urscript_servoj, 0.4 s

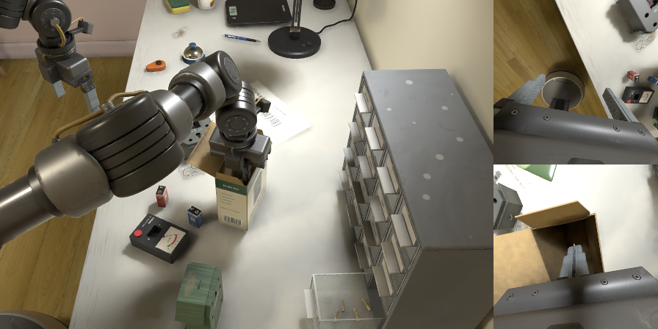R joints -59 145 41 76 -56 28 114, 643 -408 98, 16 5 -99, 30 -95 0, 2. L joints 138 -16 -138 81 -29 53 -163, 526 -45 189, 0 0 -100, 0 -100 0, 110. Torso joints 544. Camera 123 -819 826, 54 42 -73, 61 -79 0
servoj([-1.0357, 2.5308, 0.7130, 1.3219, -0.9779, 0.4805, 1.9889]) # right
rq_move(250) # right
servoj([2.4090, -0.2801, -2.4137, 1.4187, -0.5108, 0.9316, -2.8417]) # left
rq_move(0) # left
set_torso([0.544])

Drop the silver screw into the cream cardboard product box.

servoj([-1.0432, 2.5249, 0.7157, 1.3254, -0.9680, 0.4713, 1.9915]) # right
rq_move(216) # right
